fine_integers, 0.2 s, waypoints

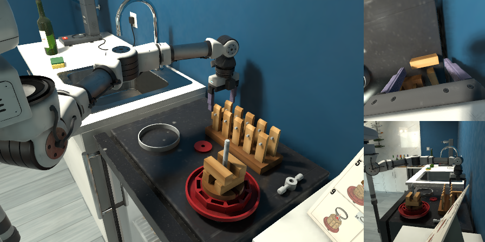R 901 74 60, 0 0 -100, 99 -13 0, 98. Base. Camera 175 -510 568, 56 63 -54, 75 -67 0
90095,7391,6032,-23643,-20683,-42,9783,0,0,0

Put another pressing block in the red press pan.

90008,7357,6030,-23658,-20670,-44,9783,-8,22,1
